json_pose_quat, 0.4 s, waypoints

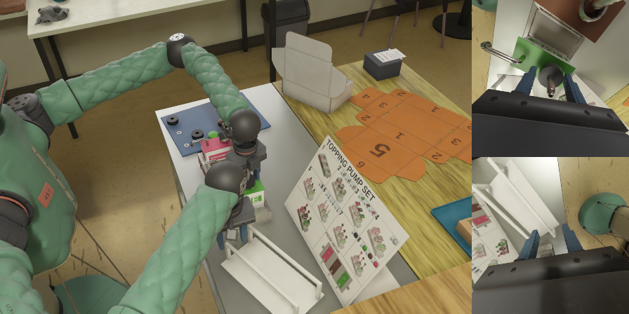R 640 -300 201, 0 0 -100, -99 -17 0, 46. L 721 -48 142, 0 0 -100, 91 42 0, 53. Camera 597 -959 1082, 8 73 -68, 99 -16 -6
{"right": {"position": [0.640, -0.300, 0.201], "rotation": [0.000, -0.764, 0.645, 0.000], "gripper": 0.046}, "left": {"position": [0.721, -0.048, 0.142], "rotation": [0.001, -0.540, -0.842, 0.000], "gripper": 0.053}}

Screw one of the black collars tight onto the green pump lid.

{"right": {"rotation": [0.000, -0.764, 0.645, -0.001]}, "left": {"rotation": [0.003, -0.317, -0.949, 0.000]}}
